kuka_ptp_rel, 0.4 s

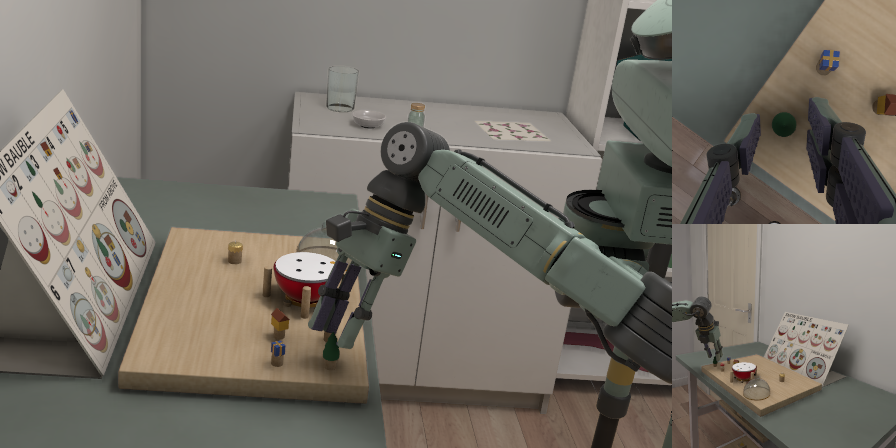R joints -90 103 61 127 -95 -99 102, 604 188 90, 31 25 -92, 62 -78 0, 36. Torso joints 518. Camera 618 1220 671, 0 -92 -39, -100 -4 9

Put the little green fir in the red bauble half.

PTP_REL {A1 -0.45, A2 -0.42, A3 1.66, A4 1.14, A5 1.15, A6 1.32, A7 -0.47}
